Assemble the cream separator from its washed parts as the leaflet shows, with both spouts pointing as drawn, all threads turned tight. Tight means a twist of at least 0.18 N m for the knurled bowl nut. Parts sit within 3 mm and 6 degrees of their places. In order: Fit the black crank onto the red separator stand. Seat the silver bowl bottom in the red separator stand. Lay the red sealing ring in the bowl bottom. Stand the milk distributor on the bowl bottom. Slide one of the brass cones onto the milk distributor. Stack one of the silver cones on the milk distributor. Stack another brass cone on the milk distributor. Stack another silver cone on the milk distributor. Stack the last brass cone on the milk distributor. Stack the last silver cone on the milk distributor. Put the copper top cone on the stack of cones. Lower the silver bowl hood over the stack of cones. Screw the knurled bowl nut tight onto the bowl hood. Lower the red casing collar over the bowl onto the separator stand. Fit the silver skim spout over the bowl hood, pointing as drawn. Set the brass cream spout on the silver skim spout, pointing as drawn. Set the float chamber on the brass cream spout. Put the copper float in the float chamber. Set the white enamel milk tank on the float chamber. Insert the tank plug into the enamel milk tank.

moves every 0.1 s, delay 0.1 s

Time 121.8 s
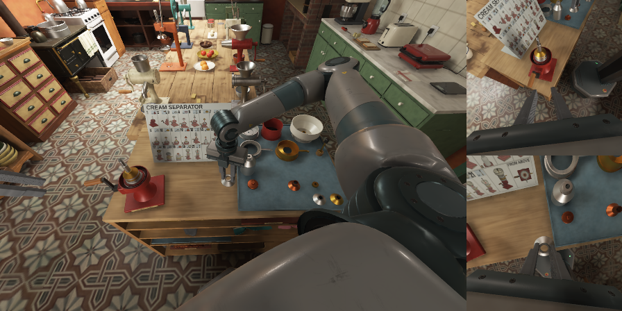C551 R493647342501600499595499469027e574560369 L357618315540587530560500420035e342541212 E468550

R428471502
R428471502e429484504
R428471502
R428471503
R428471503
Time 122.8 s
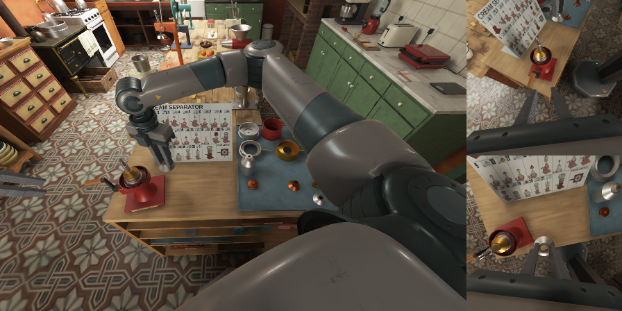C551 R435625345501600499595499469027e516549367 L357619315540586530560500420035e343541211 E468550

R428471502
R429471503
R431473503
R440482502
R451492502
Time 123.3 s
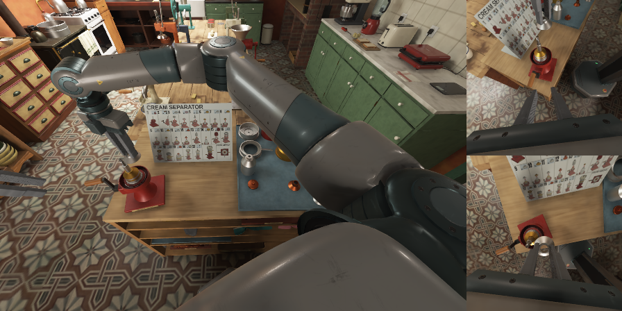C551 R410615346501600499595498469027e497545357 L357619315540586530560500420035e343541212 E468550

R469502501
R483508501
R494509501
R499507501
hold
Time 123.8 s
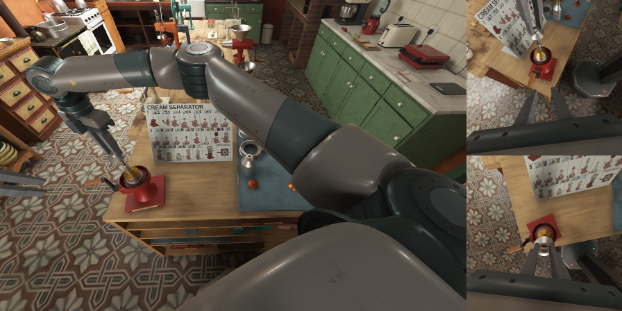C551 R399616347501600500595499469027e485546349 L357619315540586530560500420035e343541212 E468550

hold
hold
R502499499
hold
hold
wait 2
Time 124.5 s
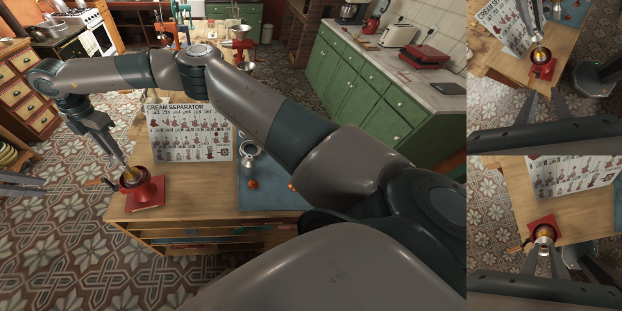C551 R399617347500600500595500469027e484546349 L357619315540586530560500420035e343541212 E468550

R504498500
hold
hold
hold
hold
R502499499
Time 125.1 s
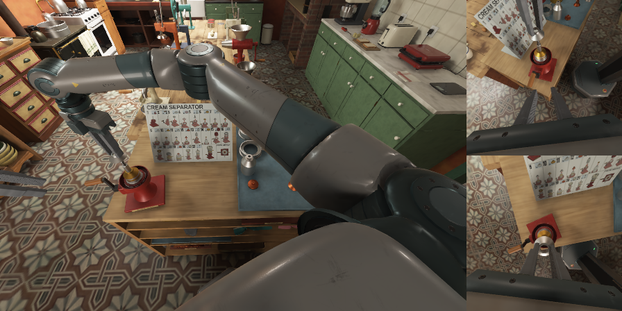C551 R399617347500600500595500469027e485546350 L357619315540586530560500420035e343541212 E468550

hold
R502500499
R502510499
R503522499
R503533499
R502538499
R502533499
R502526499
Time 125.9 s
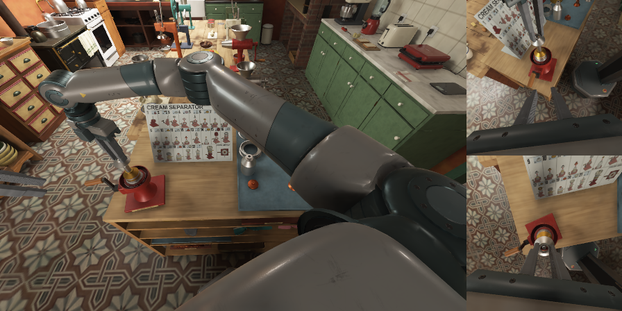C551 R400627347501600499595499469027e485553349 L357619315540586530560500420035e343541212 E468550

R502523499
R502525499
R502525499
R502523500
R501517500
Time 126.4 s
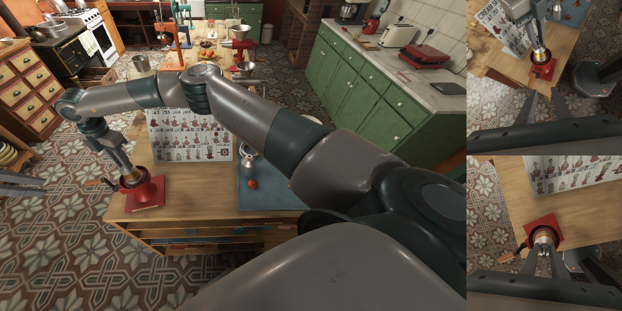C551 R400636347500600500595499469027e485557349 L357619315540586530560500420035e343541212 E468550

R502511500
hold
hold
hold
R502501499500500500515
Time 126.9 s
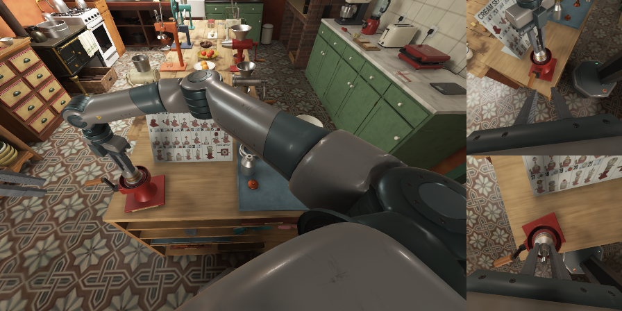C551 R400640347500600500595500469027e484560349 L357618315540586530560500420035e343541212 E468550

hold
hold
hold
R502492499
R502479499
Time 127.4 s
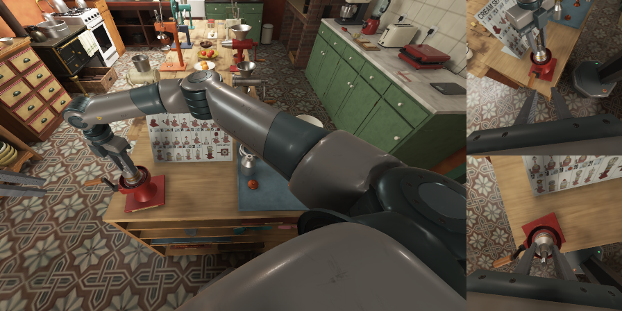C551 R400641347500600500595500469042e484560348 L357619315540586530560500420035e343541212 E468550

R502462499
R502445499
R508434500
R519433501
R535443502
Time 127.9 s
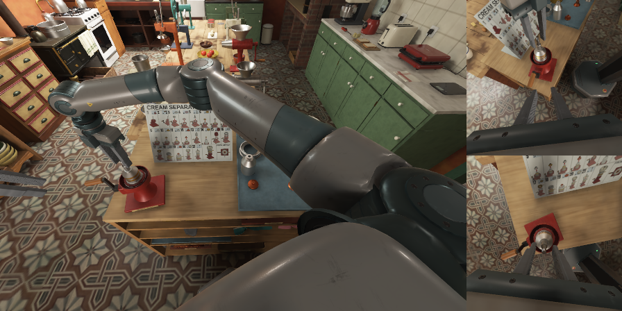C551 R400627347500600500595500469042e485552350 L357619315540586530560500420035e343541212 E468550

R553464504
R567485505
R575503506
R577513506e565503530
R578519505e565506526
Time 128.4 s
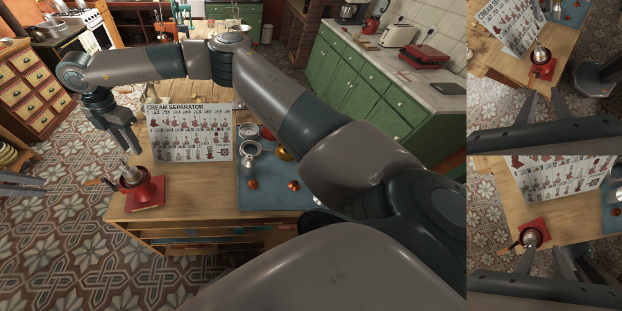C551 R418614348499600500595501469042e503544361 L357618315540586530560500420035e343541212 E468550

R578521504e568510523
R578521504e568512519
R579522504
R578522505
R578521505
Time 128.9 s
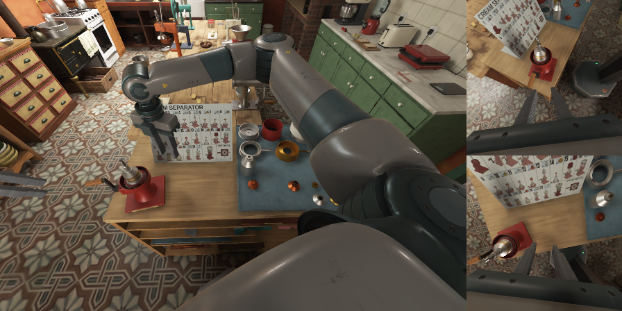C551 R447622351500600501595501469042e530547370 L357619315540586530560500420035e343541212 E468550

R577520505
R578520505
R577520504
R577521503e575508492
R577520502
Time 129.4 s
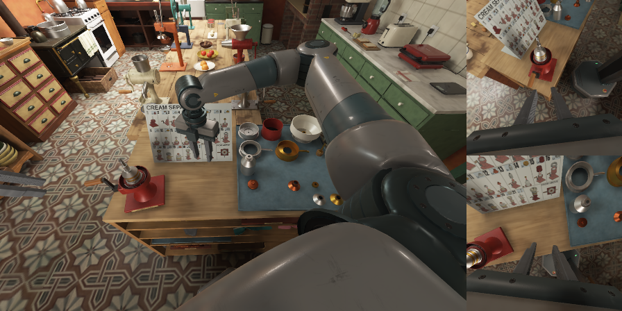C551 R476630353500600500595500469042e558552372 L357619315540586530560500420035e342541211 E468550

R577520500
R577520499
R577521498
R577521497e572505469
R577520495
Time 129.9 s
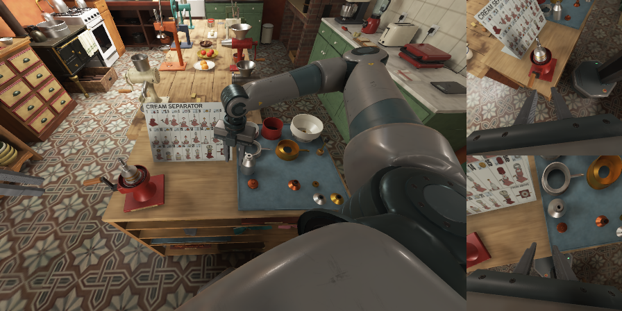C551 R505636354500600500595500469042e588554365 L357617315540586530560500420035e342540211 E468550

R576520494
R576521492
R576520491
R576520490
R575520489
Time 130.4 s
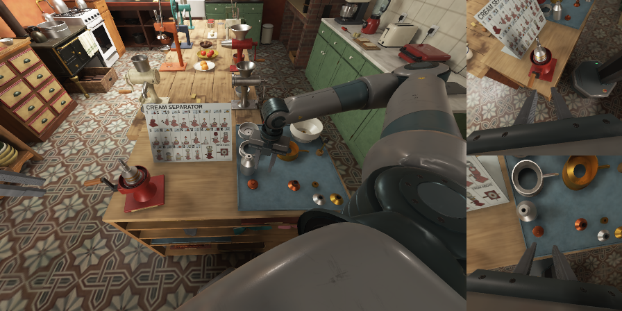C551 R534646352500600500595500469042e616556349 L357618315540586530560500420035e342541212 E468550

R576520488
R575520487
R575520488
R575520488
R575520488
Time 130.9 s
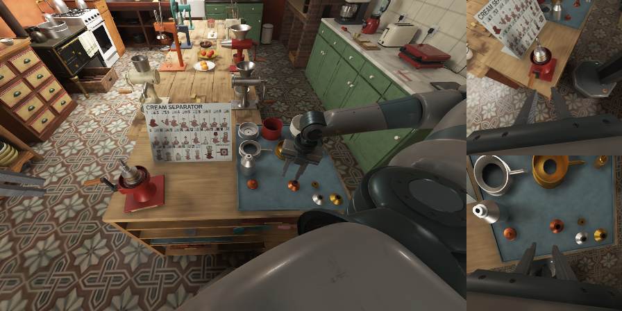C551 R562654349500600500595500469042e638553326 L357618315540586530560500420035e342541212 E468550

R575520488e530486444
R576520487
R576520487
R576520487
R576520488e512486462
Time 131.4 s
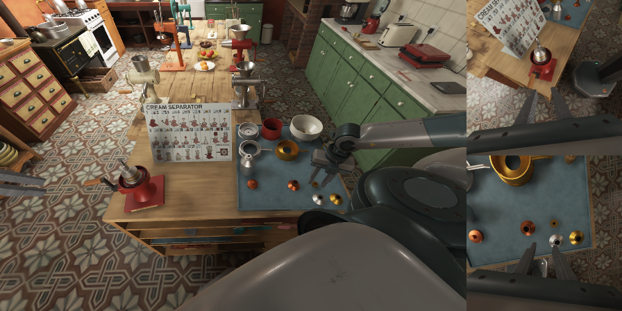C551 R591662345500600500595500469042e650547304 L356618315540586530560500420035e342541212 E468550

R570521489e509491469
R560525490
R544526492
R527523495
R514517497
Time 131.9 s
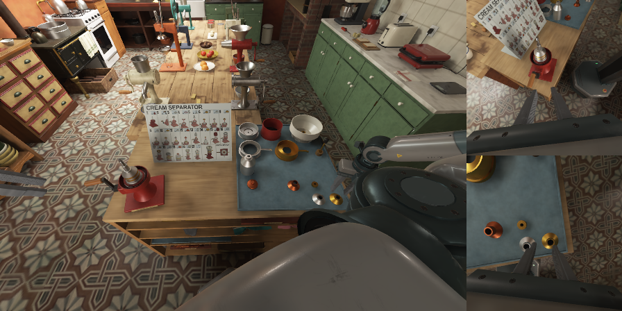C551 R617673341500600500595500469042e653544294 L356618315540587530560500420035e341541213 E468550

R506510499
R502506499
hold
hold
hold
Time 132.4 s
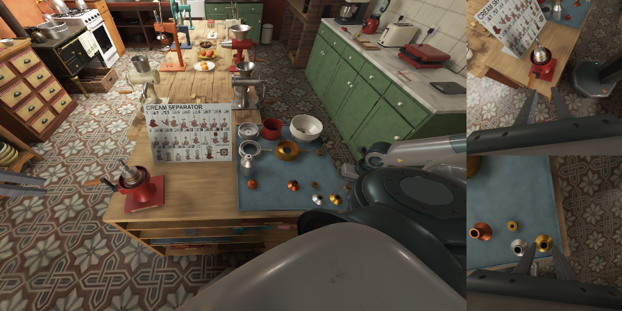C551 R620676340500600500595500469042e652545295 L356619315540587530560500420035e342541212 E468550

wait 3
R498499498
hold
R498499498
hold
R499499499
